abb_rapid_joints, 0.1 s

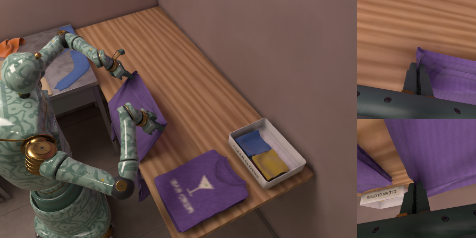R joints 79 44 -58 119 84 -116 -80, 581 -201 964, 63 -1 -78, 2 100 0, 3. L joints 104 49 -90 119 84 -94 101, 578 197 961, 62 0 -79, -1 -100 0, 4. Torso joints 234. Base. Camera 329 -980 1984, 26 59 -77, 90 -44 -3
T_ROB_R: MoveAbsJ [78.9,44.1,-58.1,119.1,84.2,-115.6,-80.0], vmax, fine, tool0;
T_ROB_R: g_MoveTo 3.3;
T_ROB_L: MoveAbsJ [104.4,49.1,-89.5,119.3,83.9,-94.0,101.3], vmax, fine, tool0;
T_ROB_L: g_MoveTo 3.5;
Set_torso [233.6];
Set_base [0.0,0.0,0.0];

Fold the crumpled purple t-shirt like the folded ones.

T_ROB_R: MoveAbsJ [78.9,44.2,-58.1,119.2,84.2,-115.6,-80.1], vmax, fine, tool0;
T_ROB_R: g_MoveTo 1.0;
T_ROB_L: MoveAbsJ [104.4,49.2,-89.5,119.3,83.9,-94.1,101.5], vmax, fine, tool0;
T_ROB_L: g_MoveTo 0.7;
Set_base [21.4,0.0,0.0];
